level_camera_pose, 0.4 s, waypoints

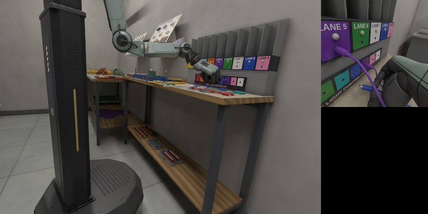R 317 57 935, 38 86 32, 72 -6 -69, 0, tips 22 43 130, 25 66 132, 8 52 81, -13 49 72. Base. Camera 934, 2 23 97, 100 -7 0
R579514484538586532572494431000t500500500i500500500m500500500r500500500 B500500500

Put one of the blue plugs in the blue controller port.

R579510483550585516551486415000t501509496i502491495m500501496r500501497
